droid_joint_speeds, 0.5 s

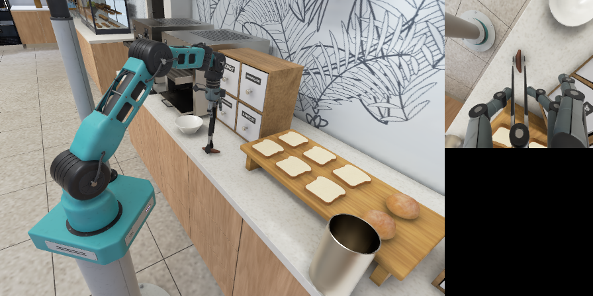R joints -65 41 68 1 72 -22, 268 524 209, 0 0 -100, 6 100 0, 20, tips 0 -17 121, 19 65 122, 0 17 123, -19 65 122. Camera 502 -450 685, -15 82 -55, 98 21 5

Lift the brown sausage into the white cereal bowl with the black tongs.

[0.01, 0.00, 0.00, 0.00, 0.00, -0.01, 0.96, 0.000, 0.000, 0.000, 0.000, 0.000, 0.000, 0.000, 0.000, 0.000, 0.000, 0.000, 0.000]
